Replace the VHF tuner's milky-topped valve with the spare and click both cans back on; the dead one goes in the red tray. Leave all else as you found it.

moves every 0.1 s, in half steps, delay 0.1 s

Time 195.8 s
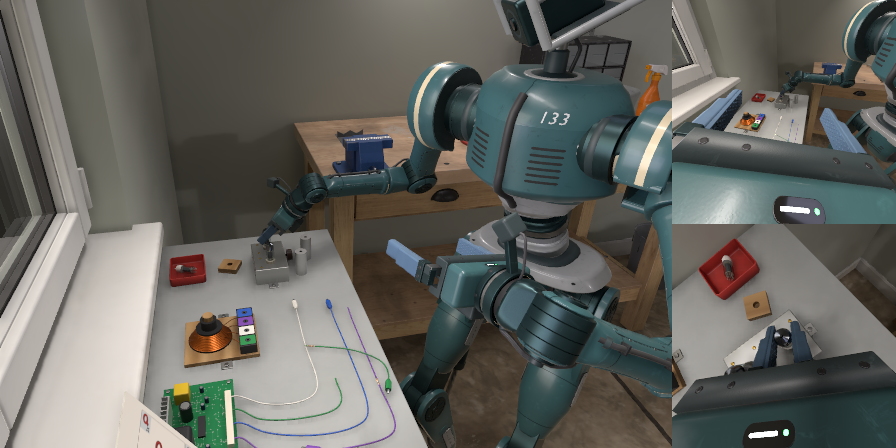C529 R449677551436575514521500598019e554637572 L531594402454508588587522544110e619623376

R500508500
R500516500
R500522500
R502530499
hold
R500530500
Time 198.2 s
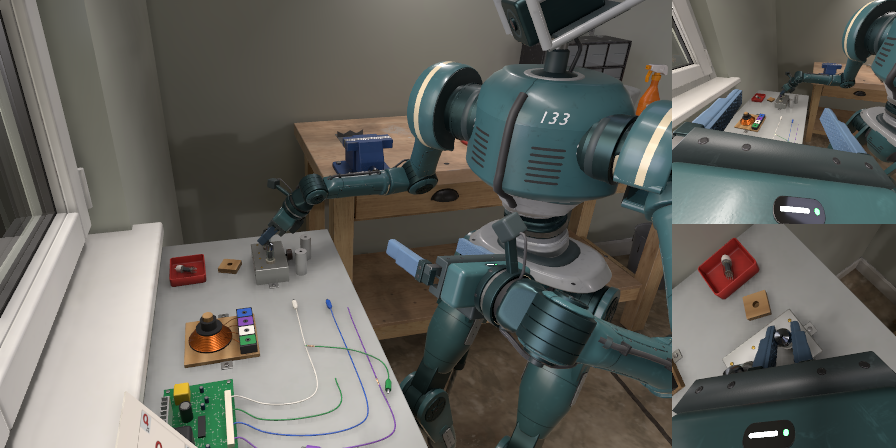C529 R449677551436575514521500598019e554638571 L531594402454508588587522544110e619623376

hold
hold
hold
hold
R512474497
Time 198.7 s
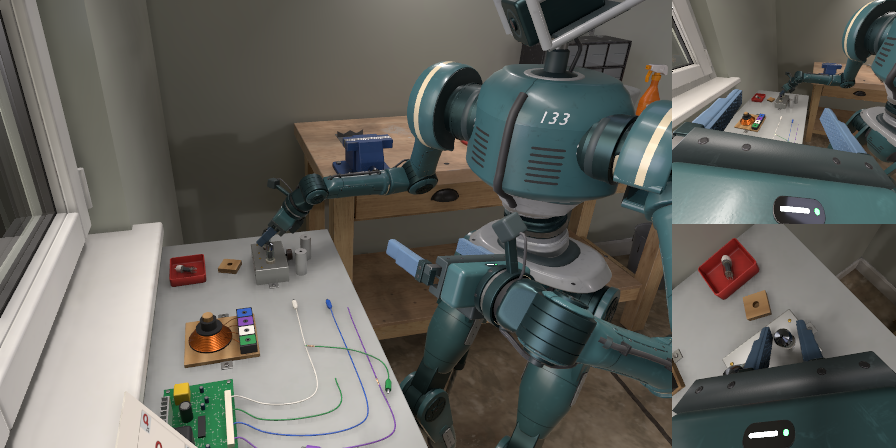C529 R449677551436575514521500598034e554638571 L531594402454508588587522544110e619623376

R533432495500500500519
R558420497499502503500e542482517
R576440505500506504500e572486506
R589474514503508507500e600484494
R596506520504506509500e621478483
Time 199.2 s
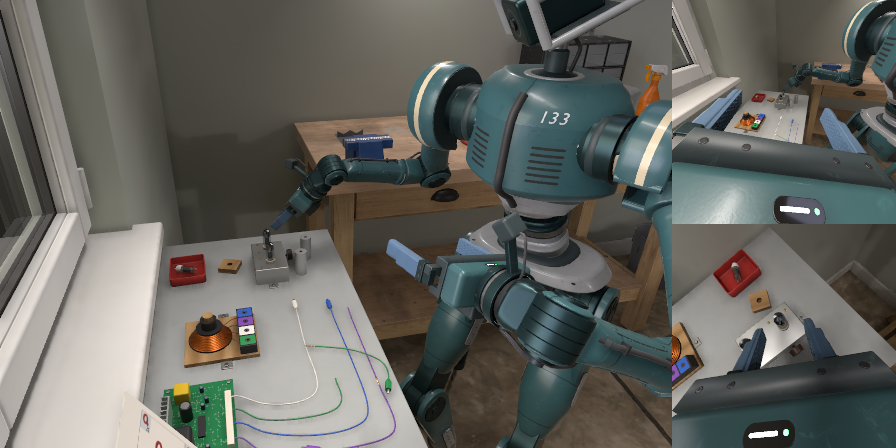C529 R465663552434573517525500597053e569633574 L530594402454508588587522544110e619623376

R592536522501506508500e625478466
R578560521501508508500
R552554515503506507500
R522528506
hold
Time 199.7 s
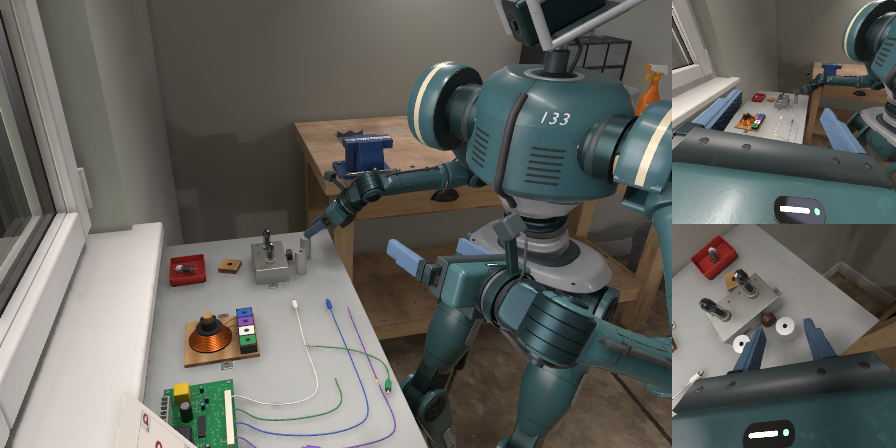C529 R482673556430568521529500596053e592630565 L531594402454508588587522544110e619623376

R500502500
R500502500499500498494
R489522505
R470554511
R463562509
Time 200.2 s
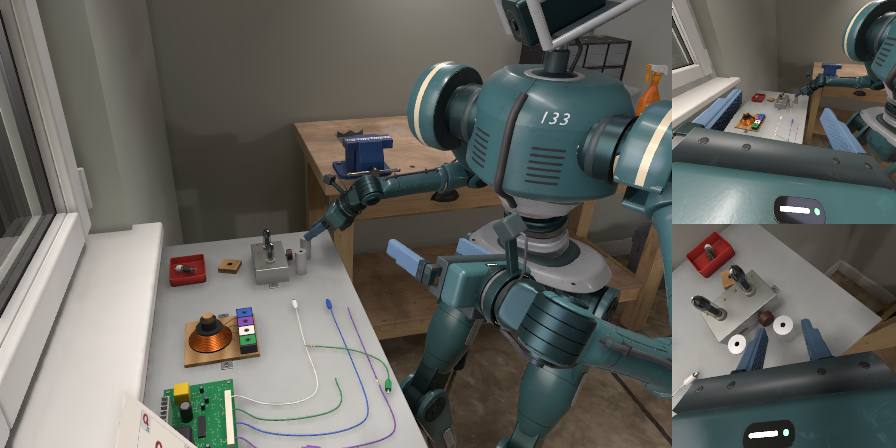C529 R479678557430569521529500596047e589632565 L531594402454508588587523544110e619623376

R471548508
R484526504
R494510501
R500502500
R500500500500500500475
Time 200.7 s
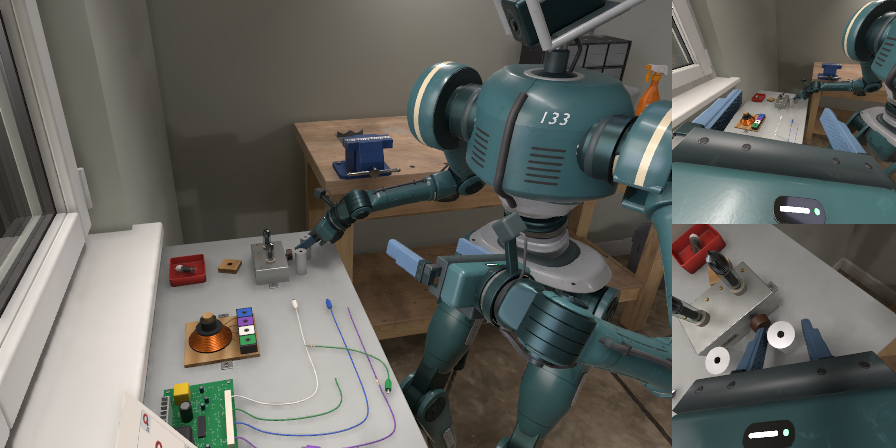C529 R475685558430568521529500596047e585635565 L531594402454508588587522544110e619623376

hold
R500500500
hold
hold
hold
hold
R500500500500500500490
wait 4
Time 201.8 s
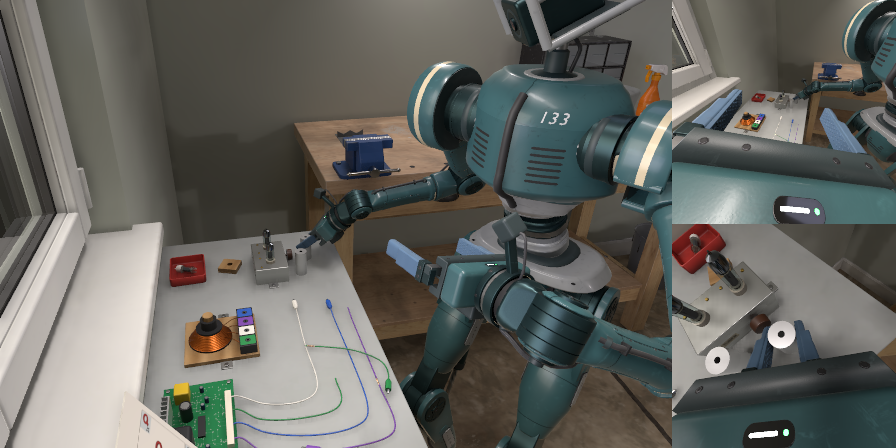C529 R475685558430568521529500596029e585635565 L531594402454508588587522544110e619623376

R497468499e500496504
R493436499e494488518
R483418496500498500500e481486532
R473416494500496500500e467488536
R463418490500496500500
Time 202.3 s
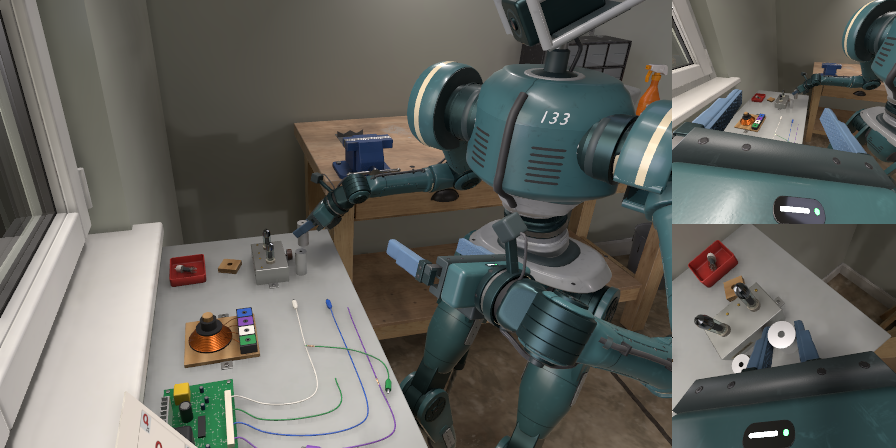C529 R471669557430568520528500596029e581632570 L531594402454508588587522544110e619623376

R453424487500496500500
R441434484500496500500
R433446481500496500500
R424472480501494502500e411512505
R424494480501494502500e420512497
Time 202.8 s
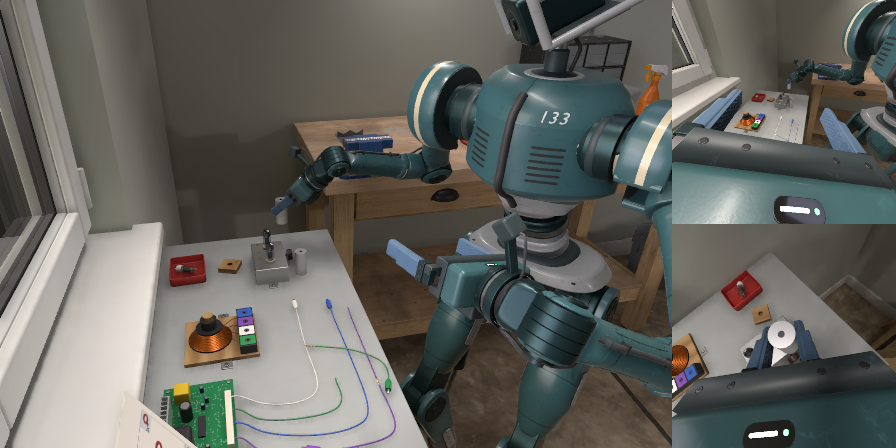C529 R455654553429568517524500597029e560633576 L531594402454508588587522544110e619623376

R453502487500496500500e451506497
R485500495
R500500500
hold
hold
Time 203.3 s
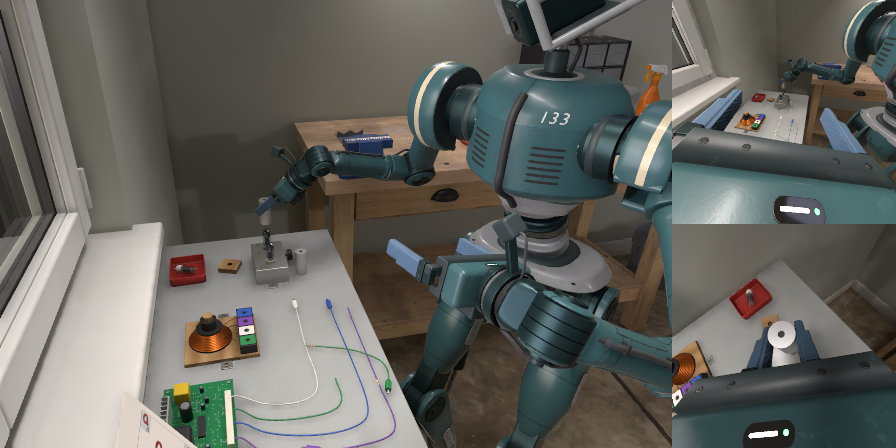C529 R449655551429568516522500598029e553634576 L530594402454508588587522544110e619623376

hold
R502532499
R499562498
R499576498
R500570500e519518479
R502544499
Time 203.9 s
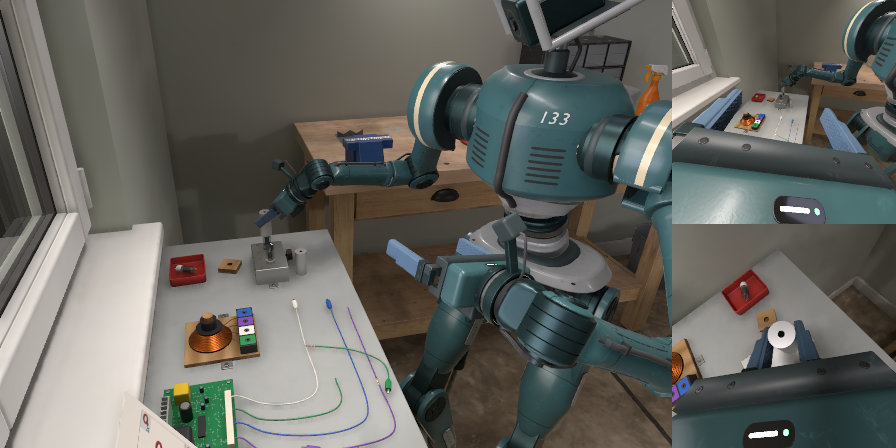C529 R449667551429568516522500598029e557637573 L530594402454508588587522544110e619623376

R502516499
hold
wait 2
R498500501
R498504501
R500510500
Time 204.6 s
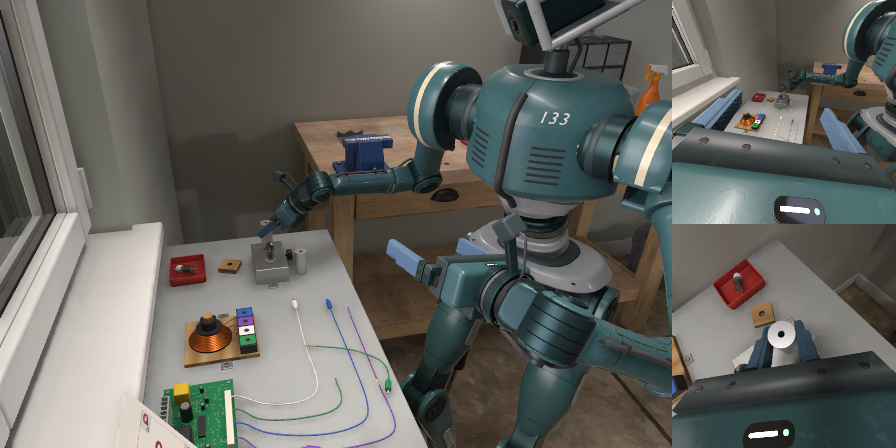C529 R449671551429568516522500598029e557637572 L531594402454508588587522544110e619623376

R500514500
R500512500
hold
hold
hold
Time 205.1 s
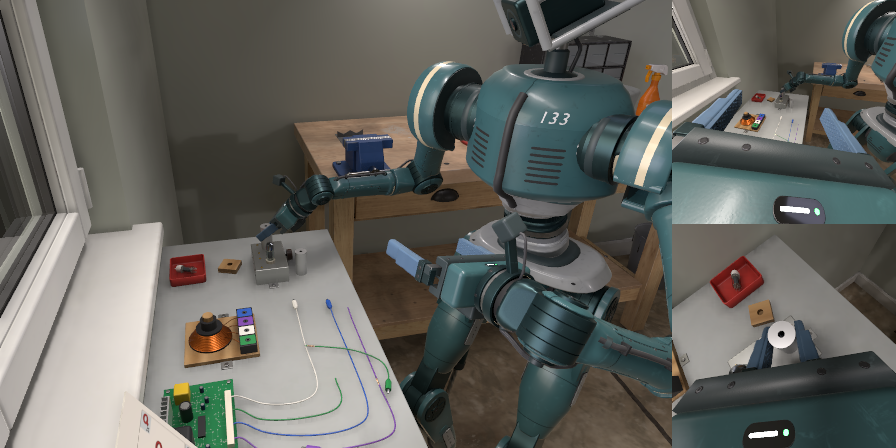C529 R449673551429568516522500598029e557638571 L531594402454508588587522544110e619623376

R500508500
R502514499
R502520499
R502528499
R503528501
hold
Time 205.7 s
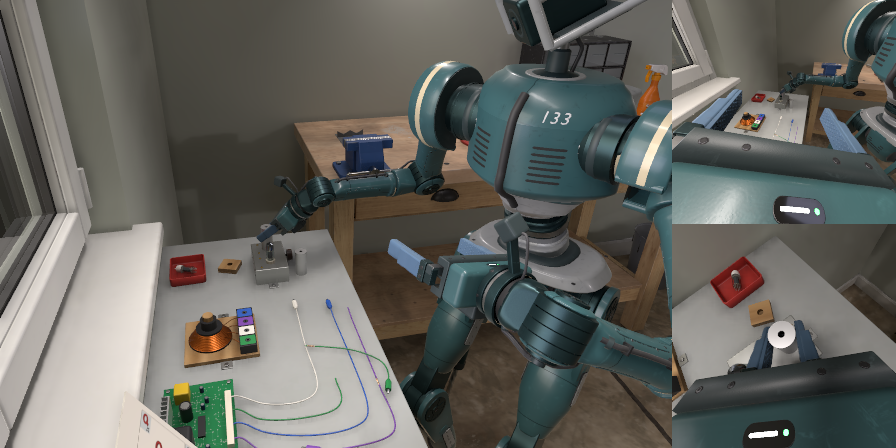C529 R449674551427567516522500598029e558638571 L531594401454508588587523544110e619623376

hold
R501512502
R501498502
R500496500
hold
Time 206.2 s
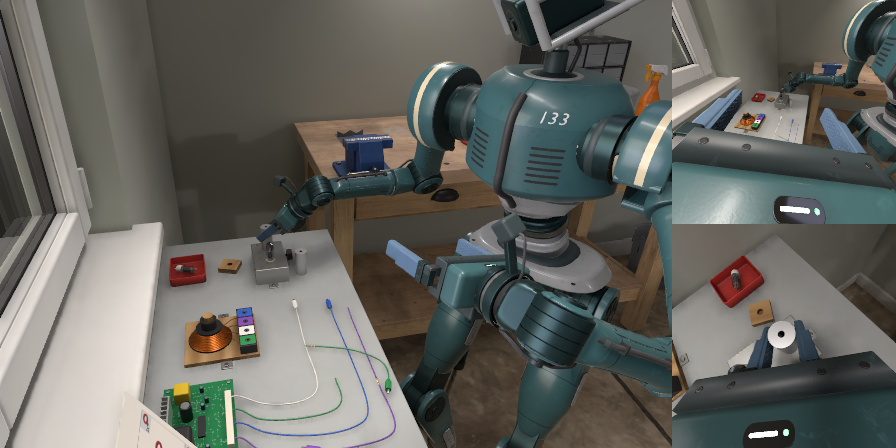C529 R449674551429568516522500598029e558637572 L530594402454508588587522544110e619623376

hold
R502494499
hold
R500500500500500500500
hold
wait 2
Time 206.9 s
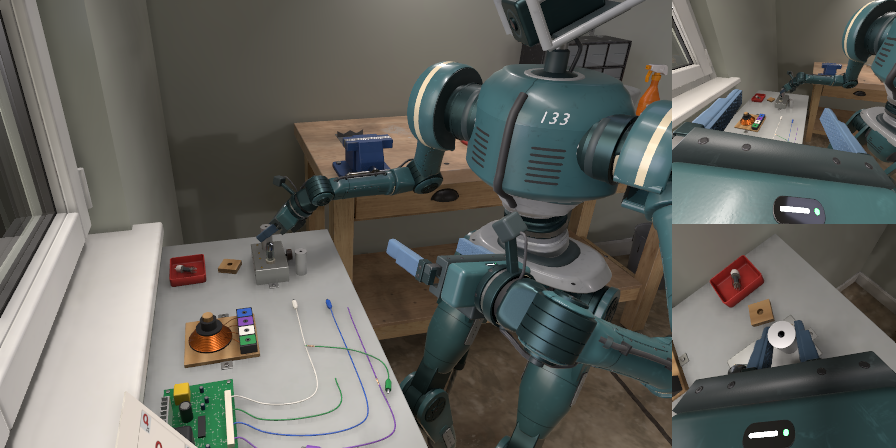C529 R449674551429568516522500598029e557637572 L531594402454508588587522544110e619623376

hold
hold
hold
hold
R500500500500500500515
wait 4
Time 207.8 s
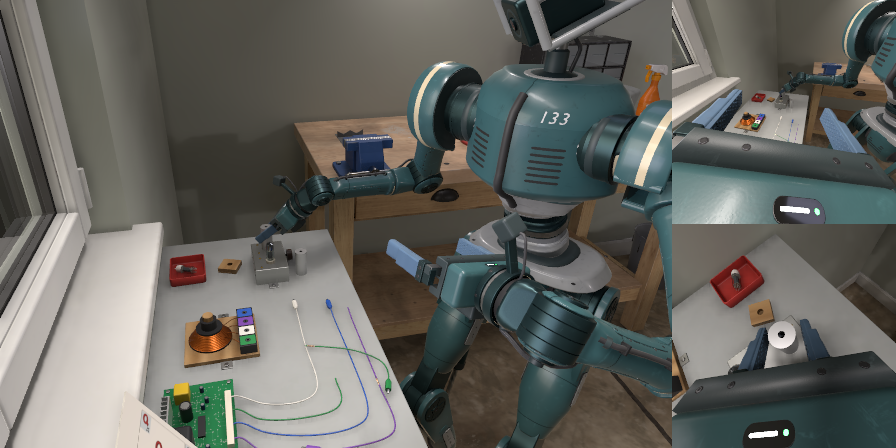C529 R449674551428568516522500598044e557637572 L531594402454508588587522544110e619623376

R514474496
R538434492500500500510
R562426482500494500500e542476521
R577446472500486500500e562472519
R585480464500482500500e578470510
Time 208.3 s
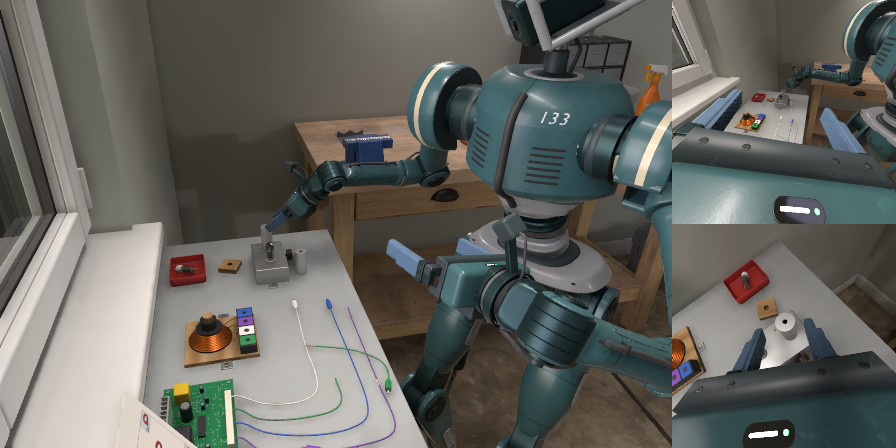C529 R461661548428568512517500599054e566633576 L531594402454508588587522544110e619623376

R591512459500480500500e591470498
R580546459500482500500e586476487
R566572466500482500500e570482481
R542562476500486500500e545488483
R519530490e518494492
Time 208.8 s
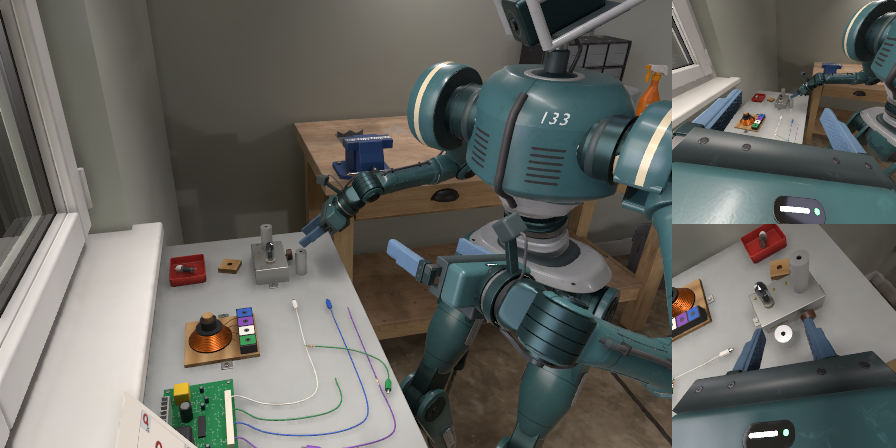C529 R479672538427568501501500600054e586627573 L531594402454508588587522544110e619623376

Re503498501
hold
R498500501
hold
R496508500500500500493
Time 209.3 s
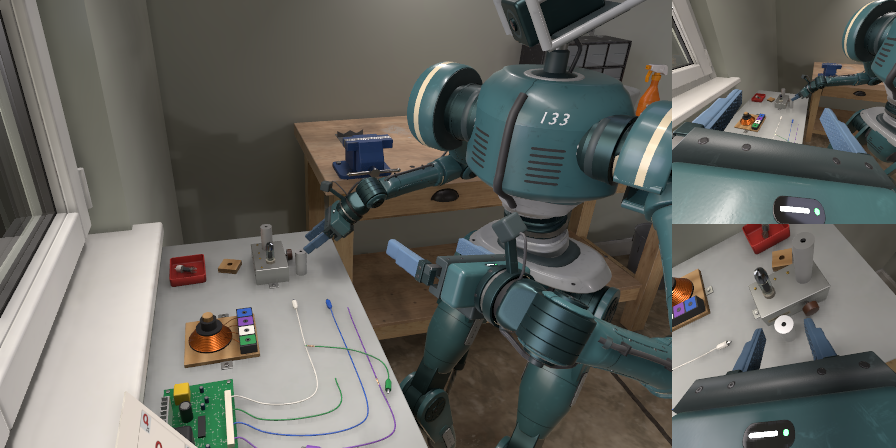C529 R480673538427568500501500600054e586627573 L531594402454508588587522544110e619623376

R478536500
R463562500e467534484
R465558500e469532483
R478538499e477520488
R489518500e489508494
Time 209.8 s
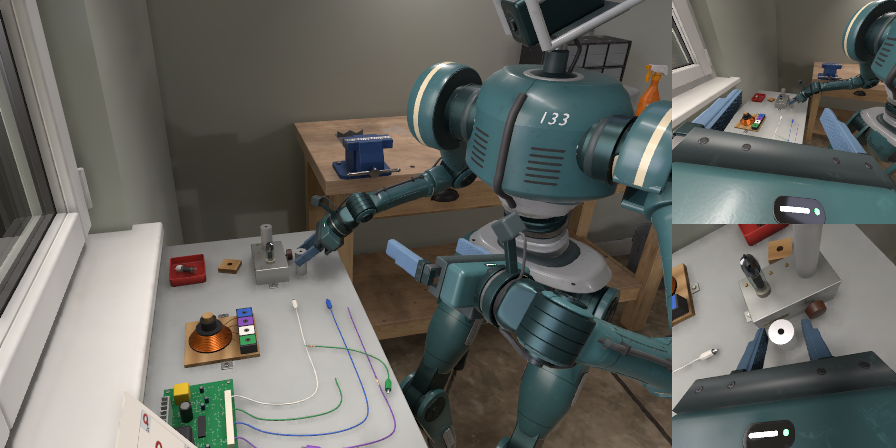C529 R473685538427568500501500600047e580633570 L530594402454508588587522544110e619623376

Re497502497
hold
R500500500500500500475
hold
hold
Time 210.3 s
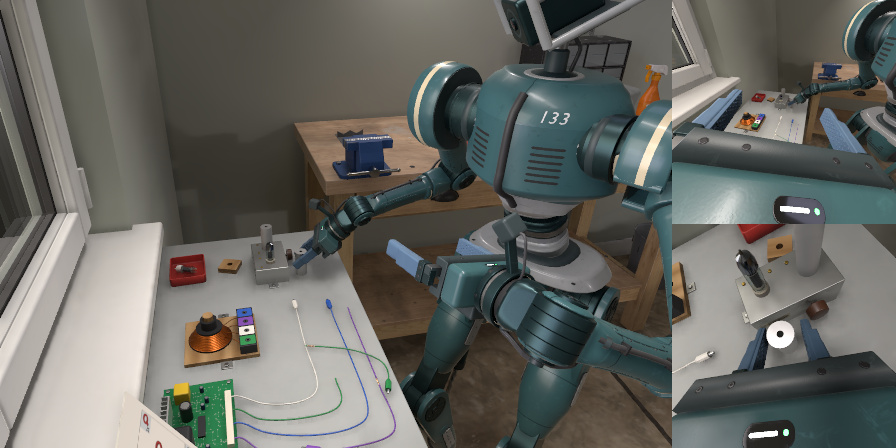C529 R473685538427568500501500600036e579633570 L531594402454508588587522544110e619623376

hold
hold
hold
R500500500500500500492
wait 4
R499466498
R495432498e490486524
R490414498e480486526
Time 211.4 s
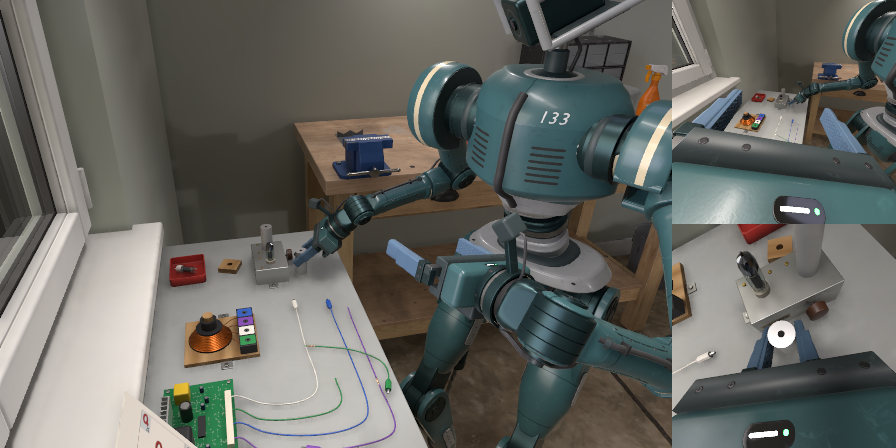C529 R472680538427568500501500600029e578632572 L530594402454508588587522544110e619623376

R484412498500502500500e471490523
R476410495500504500500e455494521
R468412492500504500500e440502517
R456420488500504500500e421510510
R444436485500506500500
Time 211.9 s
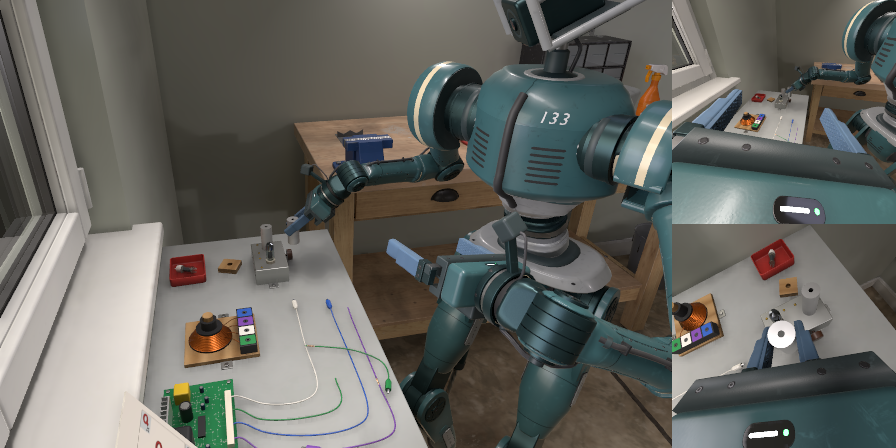C529 R466657537427568502503500600029e565631578 L531594402454508588587523544110e619623376

R436478484500508500500
R440518486500508500500
R462524492
hold
hold
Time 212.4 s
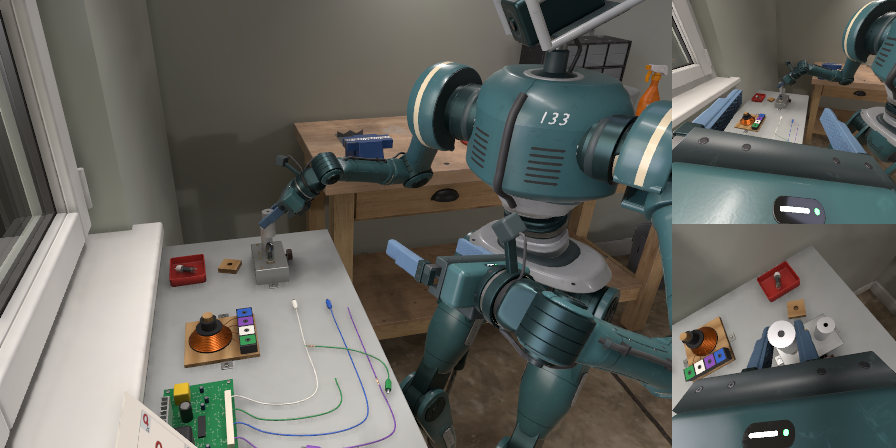C529 R453655533427568506508500600029e551635575 L530594402454508588587522544110e619623376

hold
R500532500
R499562498e522512484
R502576499e526516480
R502570499e521514482
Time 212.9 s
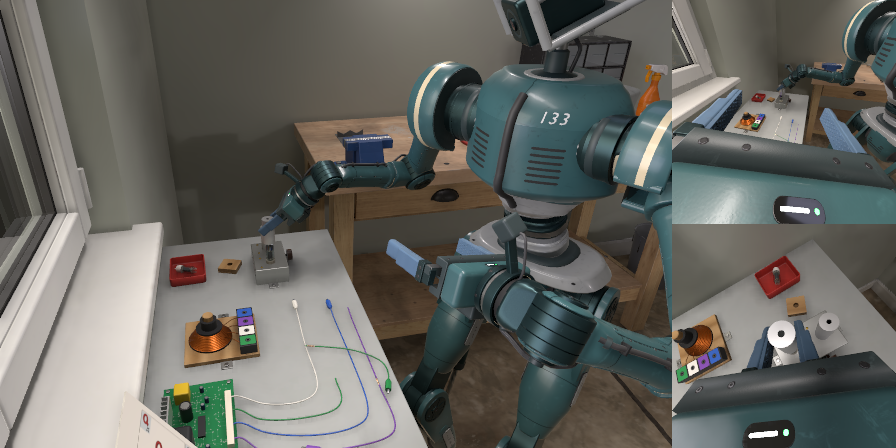C529 R453663533427568506508500600029e555637572 L531594402454508588587522544110e619623376

R502544499e513508490
R500516500
hold
hold
R500500500
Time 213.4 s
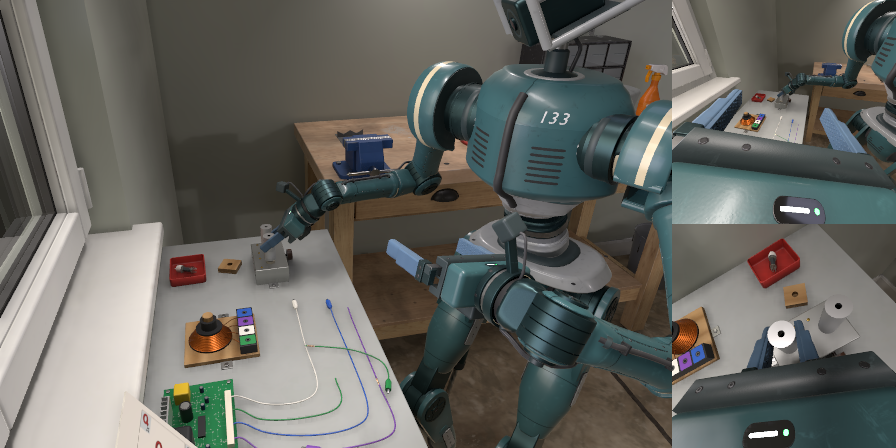C529 R453671533427568506508500600029e556638571 L531594402454508588587522544110e619623376

R500502500
R500510500
R500516500
R500512500
hold
hold
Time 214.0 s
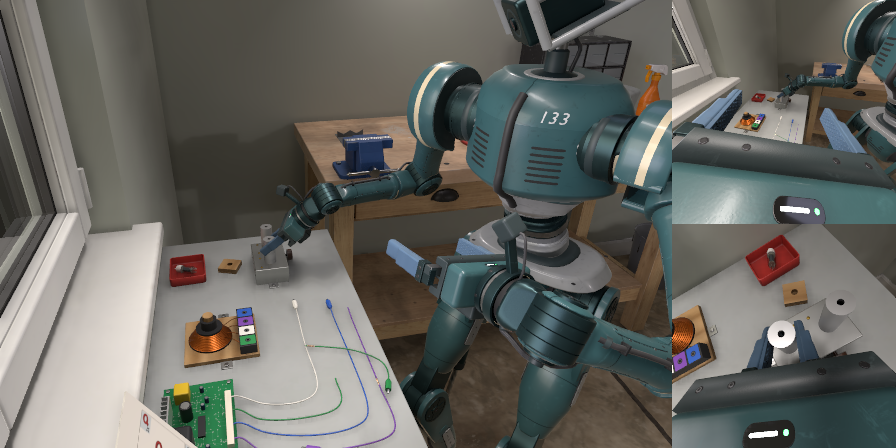C529 R453674533427568506508500600029e557638570 L531594402454508588587522544110e619623376

R500508500
R500516500
R502520499
R502528499
hold
hold
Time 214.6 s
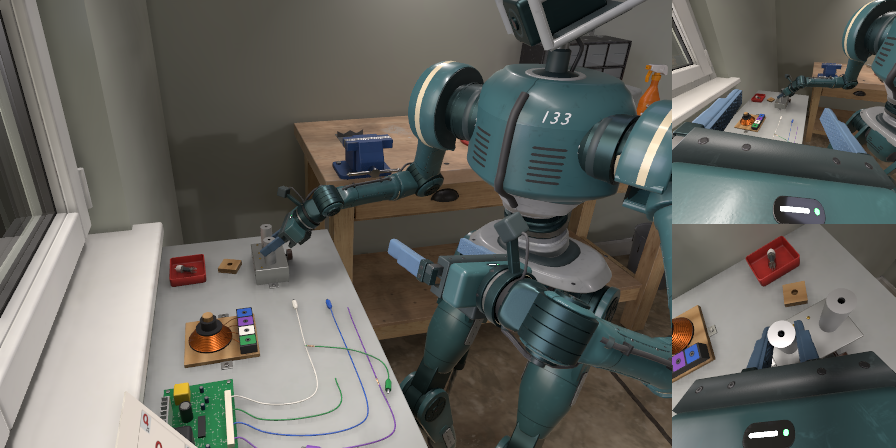C529 R453674533425566506508500600029e557638570 L531594402454508588587523543110e619623376

R503528501
hold
R503524501
R503512501
R502500499
R500496500
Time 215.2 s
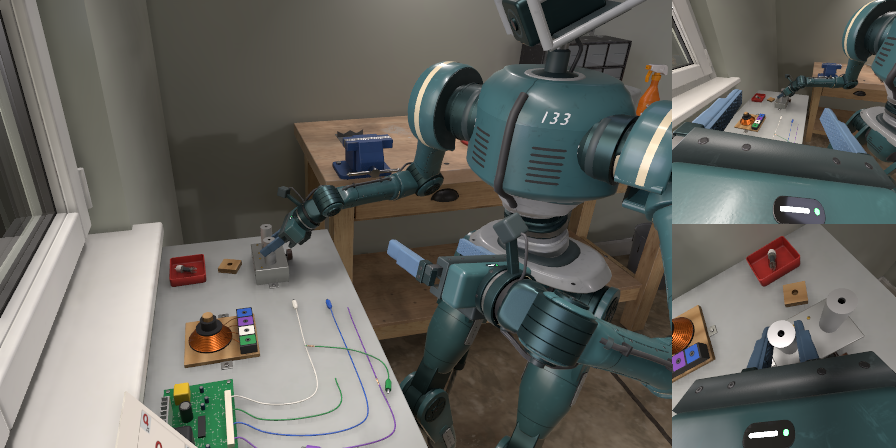C529 R453674533426567505508500600029e557638571 L530594402454508588587522544110e619623376

R500496500
hold
hold
R500500500500500500500
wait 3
R500500500500500500515
hold
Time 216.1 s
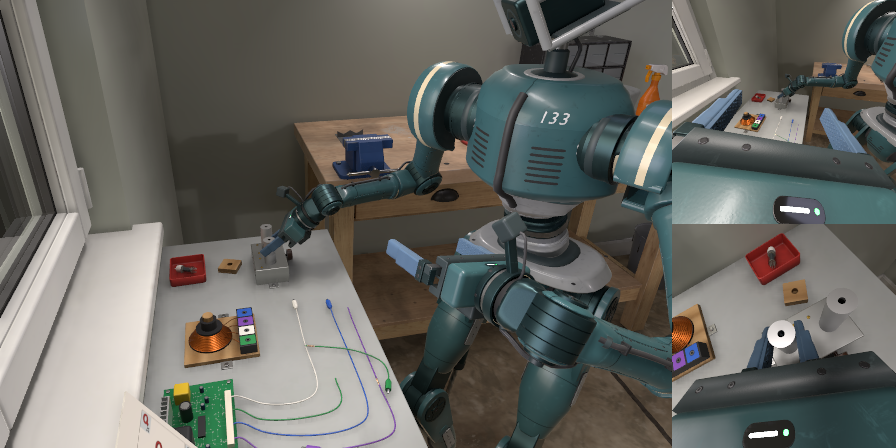C529 R453674533427568505507500600032e556638571 L531594402454508588587522544110e619623376

hold
hold
R511486500
R532448497
R549414497500502500526e522482521
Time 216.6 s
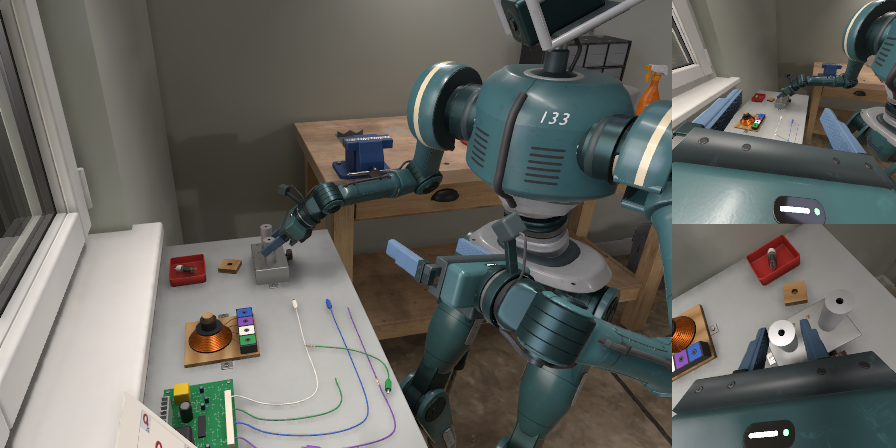C529 R456669533427568505507500600044e558636573 L530594402454508588587522544110e619623376

R553404497e521482519
R547420498e515484515
R525458498e506492508
Re499498503
R500500500
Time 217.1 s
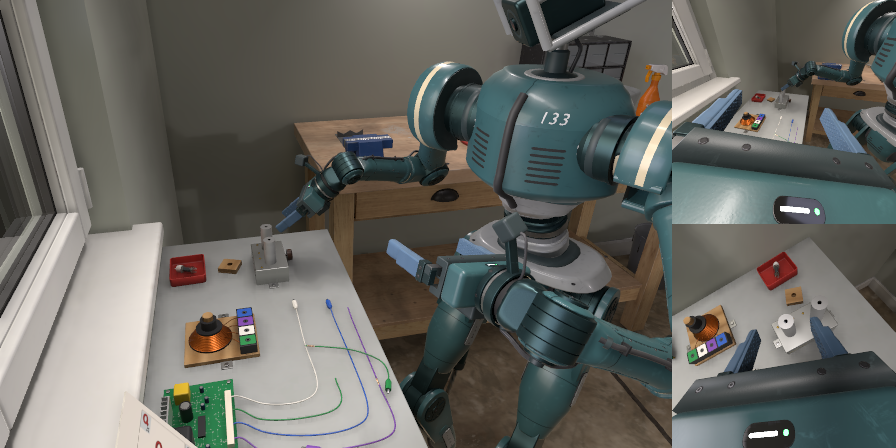C529 R465653532427568506508500600070e561633576 L531594402454508588587522544110e619623376

hold
hold
hold
hold
hold
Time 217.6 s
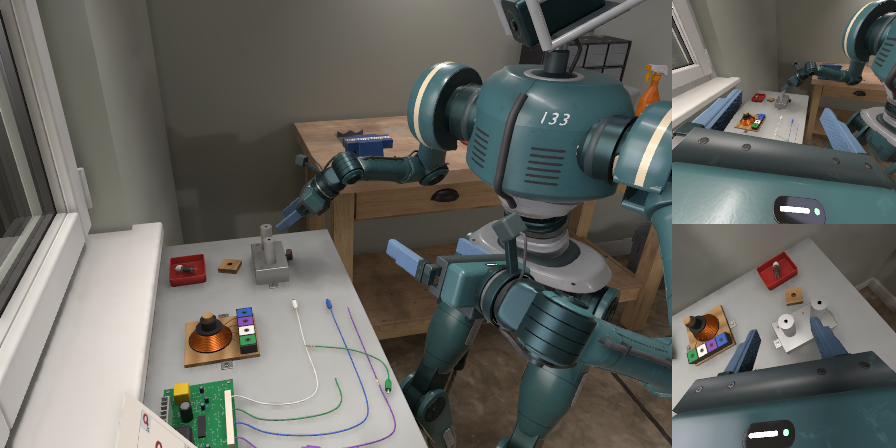C529 R465653532427568506508500600070e561633576 L530594402454508588587522544110e619623376

hold
hold
hold
hold
hold
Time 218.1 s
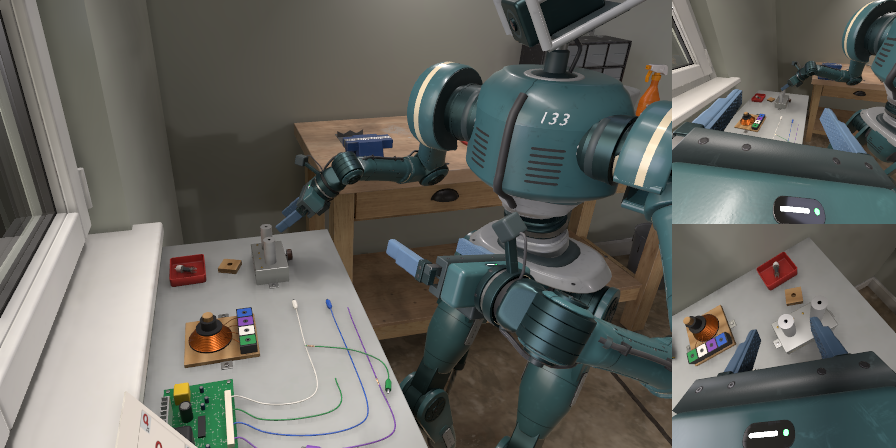C529 R465653532427568506508500600070e561633576 L531594402454508588587522544110e619623376

done
